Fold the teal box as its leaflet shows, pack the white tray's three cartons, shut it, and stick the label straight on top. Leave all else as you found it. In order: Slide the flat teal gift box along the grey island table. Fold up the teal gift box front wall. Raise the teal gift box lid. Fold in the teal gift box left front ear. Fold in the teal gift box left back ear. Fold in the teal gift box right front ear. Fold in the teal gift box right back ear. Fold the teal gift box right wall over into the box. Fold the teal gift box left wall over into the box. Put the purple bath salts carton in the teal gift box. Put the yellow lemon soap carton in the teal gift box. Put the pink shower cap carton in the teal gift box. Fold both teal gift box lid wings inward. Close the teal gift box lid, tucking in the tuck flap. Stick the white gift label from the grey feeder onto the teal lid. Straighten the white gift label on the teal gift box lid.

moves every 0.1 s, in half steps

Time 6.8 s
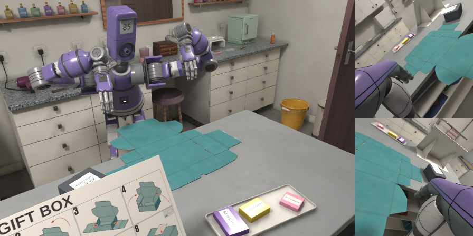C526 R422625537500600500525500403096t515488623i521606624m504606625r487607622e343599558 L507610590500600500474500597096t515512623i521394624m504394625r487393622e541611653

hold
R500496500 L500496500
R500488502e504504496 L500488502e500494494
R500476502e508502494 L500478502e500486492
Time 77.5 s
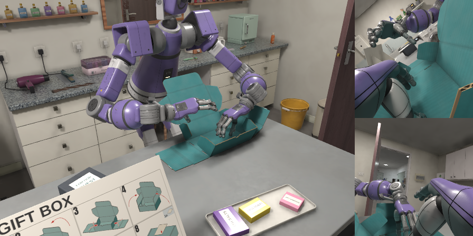C526 R518623507558560555577438485096t515486622i521605624m504608624r487608621e416624524 L546652516473594479575534557060t516490624i521415626m504415626r488414622e584618610

R480506500536520496500 L498530502502500500500
R482504498534518494500 Lt499503501
R482504498534518494500 Lt499505501
R482504500534520496500 Lt499506501
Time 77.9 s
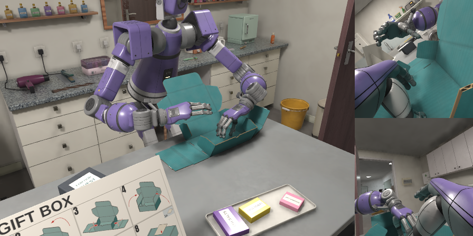C526 R514623507568543560572443459096t515486622i521605624m504608624r487608621e411627533 L546652516475595480575532557059t516488624i521415626m504415626r488414622e584618610

R482504500534520496500
R482504500534518494500e475504542 Lt498507501
R482506502534518494500 Lt498508501
R484508504534520494500 Lt498509501
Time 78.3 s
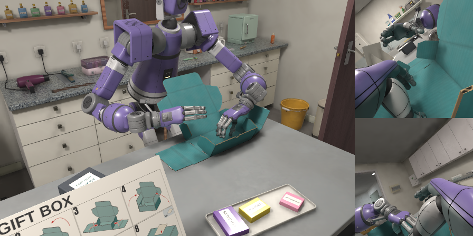C526 R511623507576529558564452440096t515486622i521605624m504608624r487608621e405628542 L546652516475595480575532557059t516489624i521415626m504415626r488414622e584618610

R486516506534520494500
R486524508532518496500 Lt498510500
R494538512522512498500
R502546514512506498500 Lt498511500
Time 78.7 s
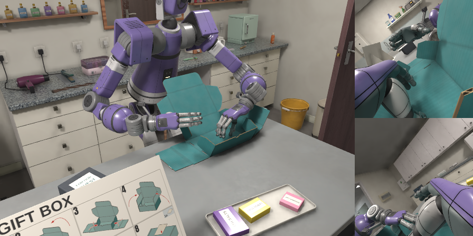C526 R508628510584514553554466423096t515486622i521605624m504608624r487608621e403629553 L546652516475595480575532557060t515489625i521415626m504415626r488414622e584618610

R504534510
R502516502 Lt498511500
R502504498 Lt498512499
hold
Lt497513499
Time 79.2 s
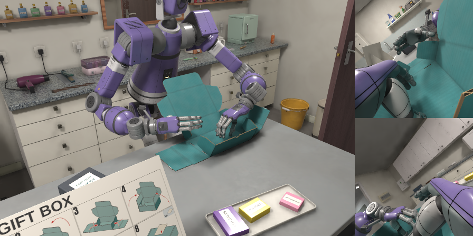C526 R509631511584513553554466423096t515486622i521605624m504608624r487608621e405631556 L546652516475595480575532557061t515490624i521415626m504415626r488414622e584618610

hold
R502500496 Lt497513499
R502500494
Lt497514499
R502500496
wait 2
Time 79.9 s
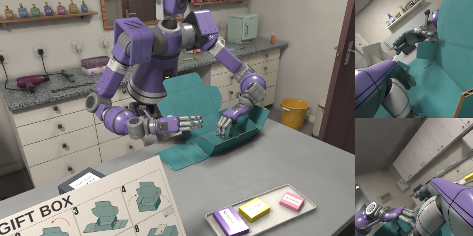C526 R509631510584513553554466423096t515486622i521605624m504608624r487608621e405631555 L546652516475595480575532557061t515491624i521415626m504415626r488414622e584618610

R504514498496500498500
R506526498494498496500
R514520488
R522506476
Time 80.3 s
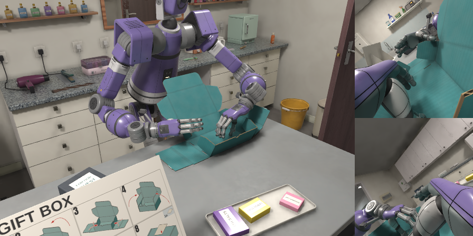C526 R510634510584513553554463424096t515486622i521605624m504608624r487608621e408634556 L546652516475595480575532557061t515491624i521415626m504415626r488414622e584618610

R530500466 Lt498513499
R535502460e525506458
R533506458 Lt498512500
R529510458
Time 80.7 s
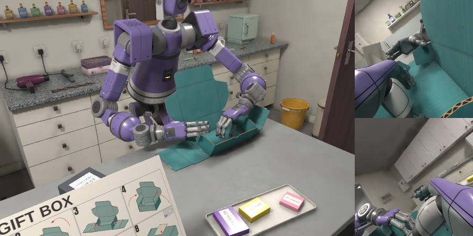C526 R516634504584513553554463424096t517486622i521605624m504608624r487608621e413635548 L546652516475595480575532557061t515491623i521415626m504415626r488414622e584618610

R522512470504502504500t497501500 Lt498511500
R512512482506502506500t496501500
Lt498511499
R502504496502500502500t496500500
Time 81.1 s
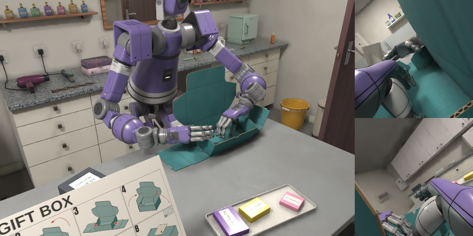C526 R519636499584514553554467423096t517487623i521605624m504608624r487608621e416635544 L546652516475595480575532557061t515490624i521415626m504415626r488414622e584618610

Rt495500499
Lt498511500
Rt496499499 Lt498510500
Rr500491501
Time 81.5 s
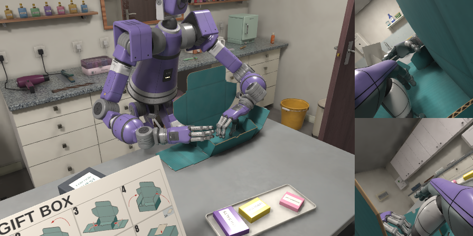C526 R519636499583514553555468423096t515489623i521605624m504608624r487608621e415635544 L546652516475595480575532557061t515490623i521415626m504415626r488414622e584618610

Rr500481504 Lt498509500
Rr499481503
Rr498481501 Lt498508500
Rr497481500
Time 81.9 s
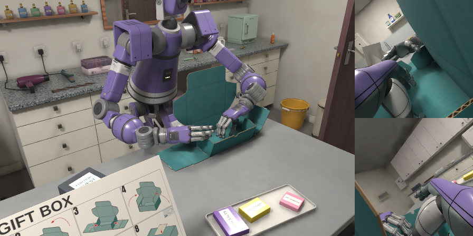C526 R519636499583514553555468423096t515488623i521605624m504608624r487590624e415635544 L546653516475595480575532557061t515490623i521415626m504415626r488414622e584618610

Rr497481498 Lt499507500
Rr498482497
Rr500482496 Lt499506501
Rr502483494
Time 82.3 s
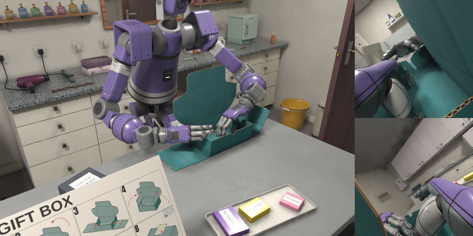C526 R519635499584514553555467423096t514487622i521605624m504608624r486567622e415635544 L546653516475595480575532557060t515490622i521415626m504415626r488414622e584618610

Lt499506501
Lt499506501
Rr502517505
Rr503517505 Lt499506501
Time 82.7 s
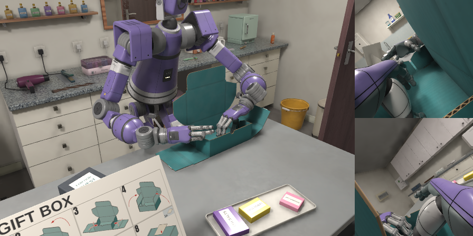C526 R519636499584514553555468423096t515487622i521605624m504608624r488555617e415635544 L546653516475595480575532557060t515489623i521415626m504415626r488414622e584618610

Rr502496502
Rr499487499
Rr499490499
Rt496498499r499503501
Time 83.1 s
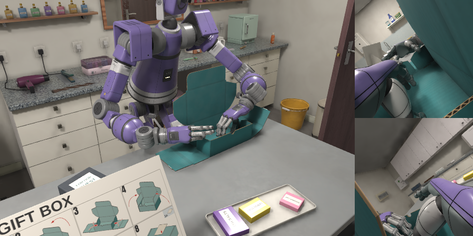C526 R519636499583514553555468423096t516487622i521605624m504608624r489557621e415635544 L546653516475595480575532557059t515489623i521415626m504415626r488414622e584618610

Rt496497498r499507502 Lt499507501
Rt497495498r499507502
Rr499503501
Rr500500501
